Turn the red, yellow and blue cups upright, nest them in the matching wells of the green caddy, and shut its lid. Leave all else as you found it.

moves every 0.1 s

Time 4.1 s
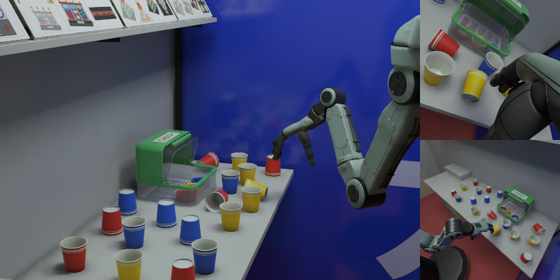C515 R575643712500600500414500550115t519487648i527625649m505626650r484626645e624652649

hold
Rm500498500
Ri497500500m500477498r500488501
Ri495500500m501448482r500451492
Ri493500499m502436455r502430465
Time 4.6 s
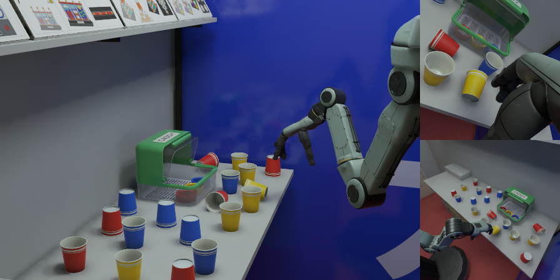C515 R575643712500600500414500550099t519487648i523624649m506585640r483592643e624652649

Rm502454450r503440438
Rm502480464r504472445
Rm501495486
Rm500498492r500500491
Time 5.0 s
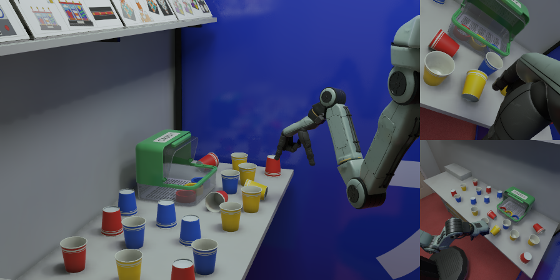C515 R576643712500600500414500550081t520487647i520621650m508553595r487548582e624652649

Ri500501500m500500494
R499499501500502500500t500503501i500497500m500500496
R498497501501504501500t500507501i500494500
R495496503502506501500t500510501i500491500
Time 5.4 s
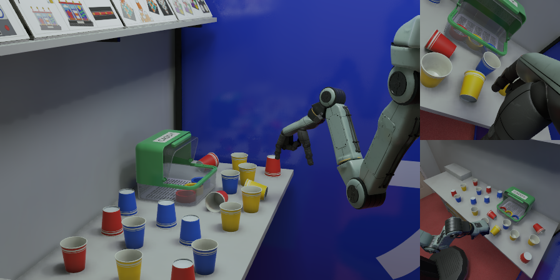C515 R575643712499600501416499554073t520492649i520616650m508553590r487548580e623652648

R491498505502508502500t500511500i500490500
R486500507502510502500t500510500i500490500
R482501509503510502500t500510500i500489500
R478502511504511502500t500511500i500489500
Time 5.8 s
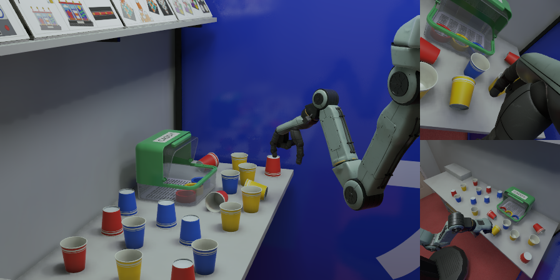C515 R569642715497600504423495564056t520504649i520604650m508553590r487548580e621652647

R475503513504513503500t500511500i500489500
R471504513504514503500t500511500i500490500
R468505514504514503500t500510500i500490500
R467506514504514503500t500510500i500489500
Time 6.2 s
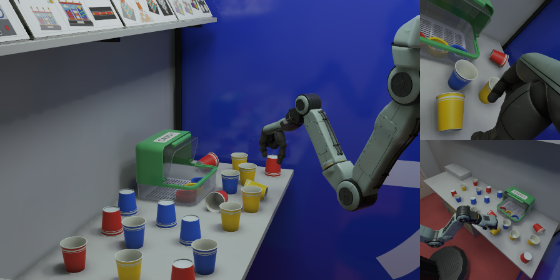C515 R555645722494599510440488579033t520518649i520589650m508552590r487548580e615652645

R466506514504513503500t500510500i500489500
R466507513504513503500t500510500i501489500
R466508512504514503500t500510500i500495500
R468508511505513503500t500510500i500496500
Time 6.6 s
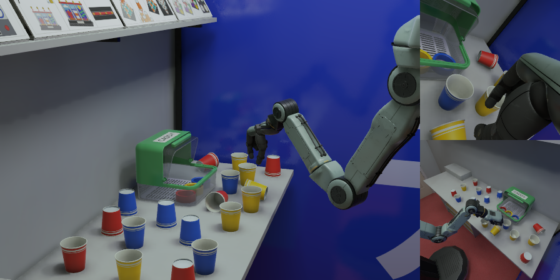C515 R540648729493598516458482589016t520531649i521578650m508552590r487548580e608650644

R470509509504512503500t500502499i500495499m500500499r500500499
R473510508504511503500t500499500i500498500m501500500
R476510507504510502500t500501500m500500501
R481511506503509502500t500502500i500499500m499500500
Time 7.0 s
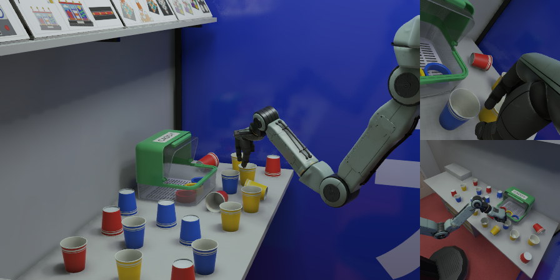C515 R529652732493597522474477594012t520533649i521576650m508552590r487548579e601647643

R484511505502508502500t500507499i501494499m500500498r500501498
R487511503502507502500t500502500i500501500m500500499r500500501
R490511502502505501500t500501500i500502500m500500501r500500501
R494510501501503500500
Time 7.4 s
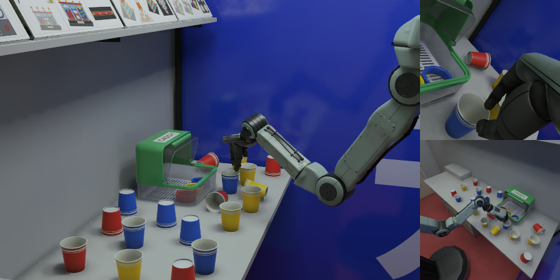C515 R524656734494597525483475595009t520536648i521575650m508552589r487548579e597646643

R497508501
R499506500
hold
hold
R500501500
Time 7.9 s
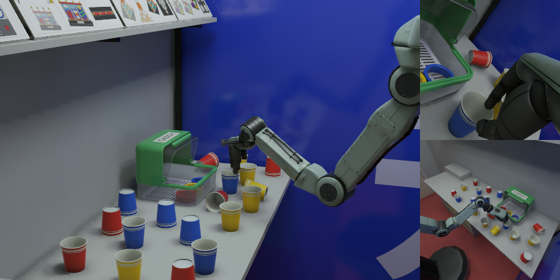C515 R524659734494597525483474595009t520536648i521576650m508552590r487548580e597646642

R500509500t500503500i500498500
R501517501t500504500i500496500
R501518501
R501515500t500504500i500496500
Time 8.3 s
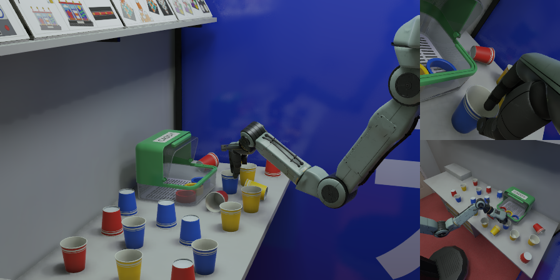C515 R524665734494597525483474595004t520539648i521572650m508552590r487548580e599647641

R500509500t500503500i501496500
R500505500t500503500i501496500
Rt499504500i500496500
Ri500496500
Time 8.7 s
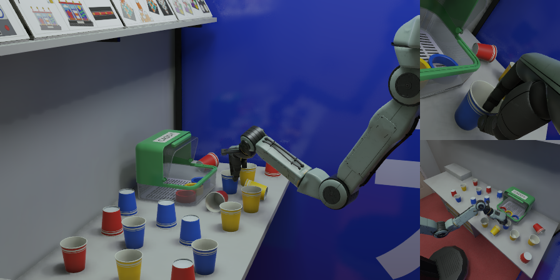C515 R524667735494597525483474595000t520543648i522568650m508552590r487548580e600648641

Rt500504500i500496500
Rt500504500i500496500
Rt500504500i500497500
R500498499t501500500i500499500
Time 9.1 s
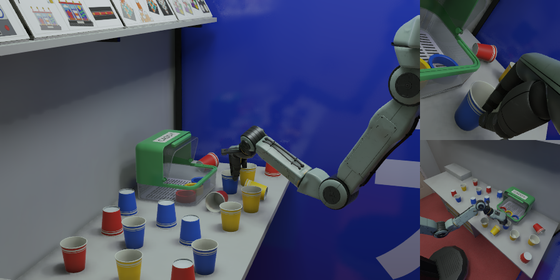C515 R524667735494597525483474595000t519547649i522565651m508552590r487548580e600648641

R500491499t501503498i501495498m500500499r500500499
R499481498t501507497i502492497m500499496r500500497
R495468497t501510497i502491497r500500496
R489458498i501492497m500500496
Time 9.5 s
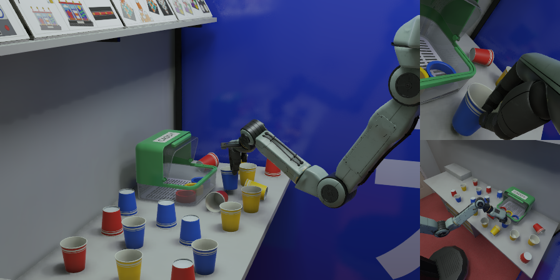C515 R524662734494597525483474595000t520547648i523563650m508552588r487548578e597646642

R479456504500500500500m500500496r500500496
R469460512i501491497m500500496
R462471520m500500496r500500497
R459483524m501500496r500501497
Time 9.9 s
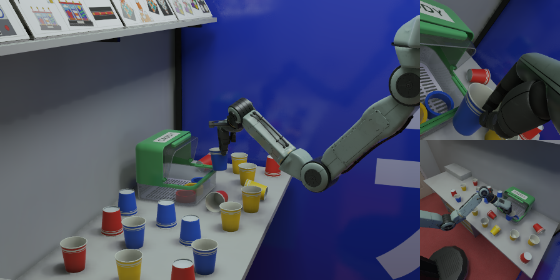C515 R511643739494597525483474595000t520548648i522563650m508552582r487548573e584635650

R462498523
R468510519m500500496r500501497
R478516511
R487515505m500501498r500501498
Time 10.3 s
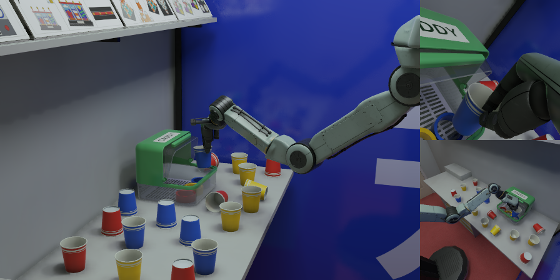C515 R498644746495597525483475595000t520548648i522563650m508552578r487550570e575624656

R495510501
R499504500m500502499r499502499
hold
hold
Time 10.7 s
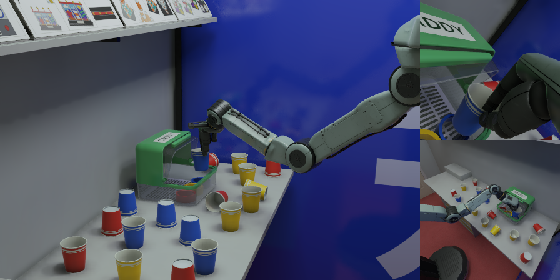C515 R495647747494597525483474595000t520548648i522563650m508554576r486551568e575624656

R500501499504504503500
R499503499508507505500
R499508498507506504500
R499514499505504503500
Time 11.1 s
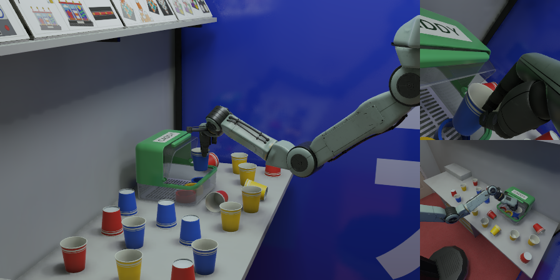C515 R495649747491594533492466594000t519548648i522563650m508554576r486552568e575627653

R500521500
R500524500501501500500
R500525500
R500525499
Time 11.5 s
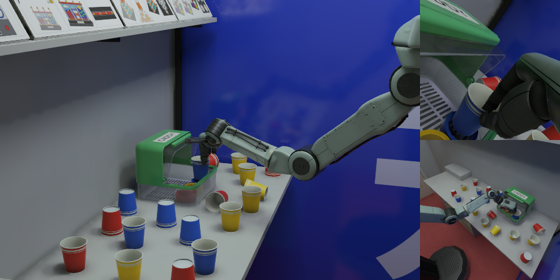C515 R495659747491593536494464593000t519548648i522563650m508554576r486552568e576628651

R500521499
R500515500
R500507500
R501502500
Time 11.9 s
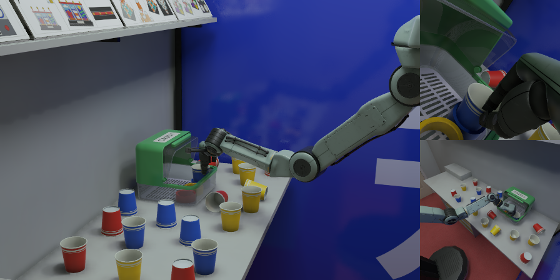C515 R495666747491593536494464593000t519548648i522563650m508554576r486552568e577629651

hold
hold
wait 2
Rt501504499i501496499
R499500500t500499500i500499500
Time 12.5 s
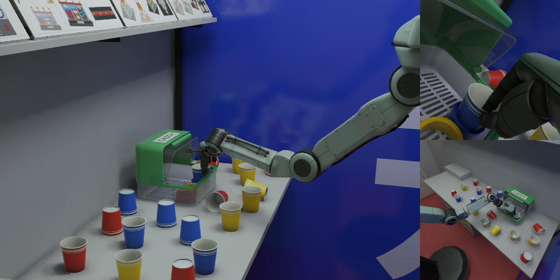C515 R495666747491593536494464593000t519548648i522563650m508554576r486552568e577629651

Ri500501500
R500500500
R501500501t500500499i500501500
R500499501t500499500i500501500
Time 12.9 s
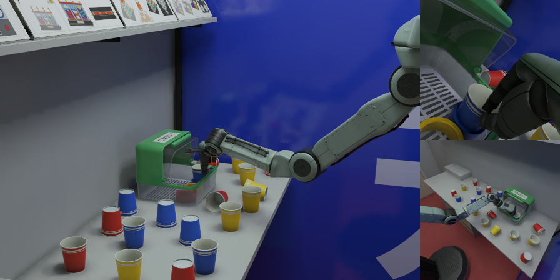C515 R495666747491593536494464593000t519546648i522564650m508554576r486552568e577629651

R500498501t500495500i499505499m500500501r500500501
R500496501t500491500i498510499m500499506r500498505
R501488500t500491500i498511500m500499505r501497508
R502480499m500499508r501497508
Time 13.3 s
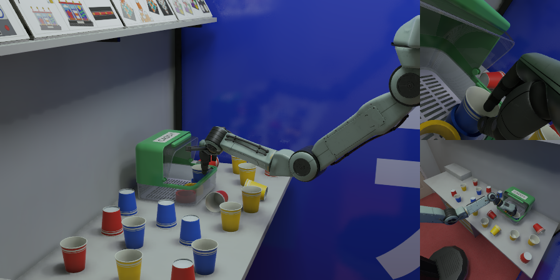C515 R495663748491593536494464593006t519539648i521573650m508553581r486550573e577629651

R504481499500502500500m500501505r500499506
R509487502499506500500i500501500m500501504
R519491506498510500500m500500503r500500502
R530493510497513499500m500500502
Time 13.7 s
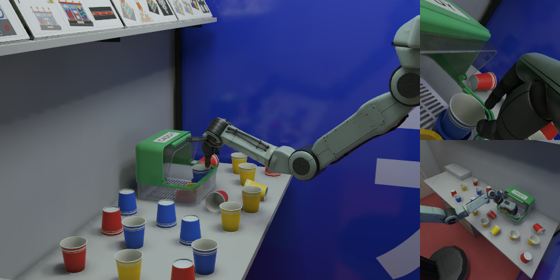C515 R500656748493593535502465594010t519536648i521576650m508554586r486548579e577628652

R542494513496517499500m500500502
R550494515496521499500m500500502
R551497515496522499500
R548499514496521498500m500499501
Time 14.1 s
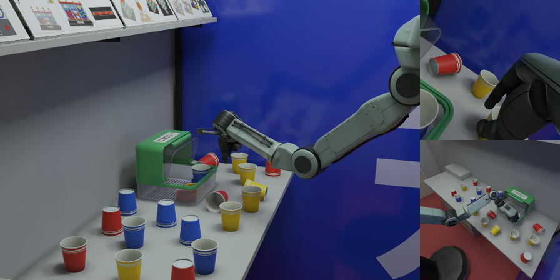C515 R520654754503595530529470591010t519536648i521576650m508553589r487548579e579628656

R540503511496518498500
R531506509497515498500
R520509506498510499500
R511511503499505499500
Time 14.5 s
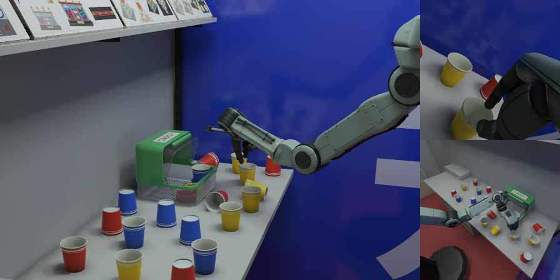C515 R534656757510596525547474584010t519536648i521576650m508553589r487548579e581626660

R505508501
hold
hold
R500509500i500499500
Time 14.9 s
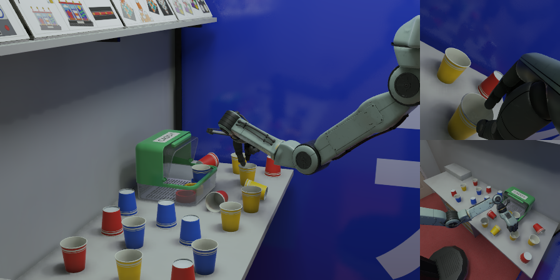C515 R536659758511596524549474583010t519536648i521576650m508553589r487548579e581627660

R500518499t500504500i500496500
R500519499
R499515500i500496500
R499509500t500503500i500495500
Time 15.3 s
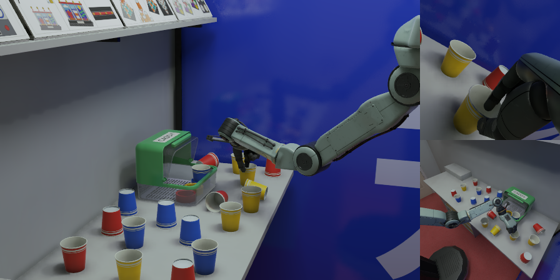C515 R536666758511596524549474583004t519540648i521572650m508553589r487548579e582627659

R500504500t500503500
Ri501495500
Rt500503500i501495500
Rt500503500i501495500
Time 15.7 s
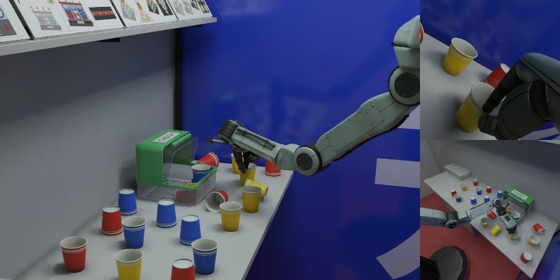C515 R535667758511596524549474583000t520543648i522567650m508553589r487548579e582628659

Rt500503501i500495500
Rt500503501i500497500
R500499499t500504500
R499492499500499500500t500503499
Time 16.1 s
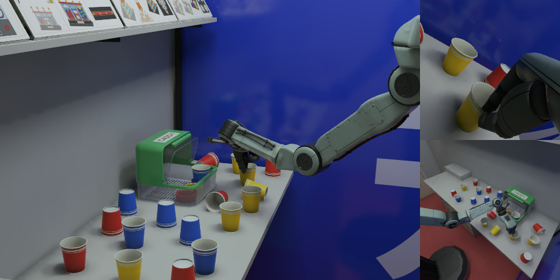C515 R536667758511596524549474583000t520546649i522563651m508553589r487548579e582628659

R497483498500497500500t500505498i501494498
R491473492500494500500t501508497i502490497m500500496r500500497
R484466485500491500500t501510497i502489496r500500496
R476460476500489500500m500500496
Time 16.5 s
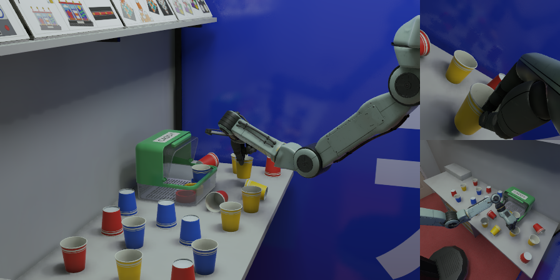C515 R531656754509596525541474587000t520547648i523561650m508553586r487548577e581629657

R471459468500488500500t501510497m500500496r500500497
R467462462500487500500m500500496r500500497
R464468460499486499500m500500496r500500497
R462478462499487499500m500500496r500501497
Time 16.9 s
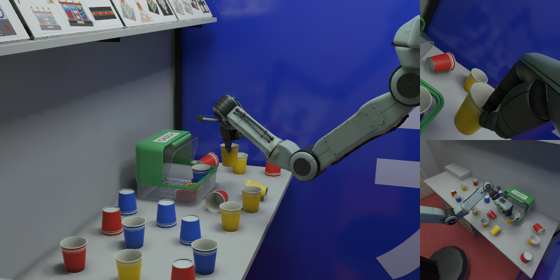C515 R517640739504596526523474594000t519547648i523561650m508553581r487548573e576629651

R460489467500487500500m500500496r500501497
R458503475500488500500
R458513485500490500500m500501497r500501497
R462520495499493501500
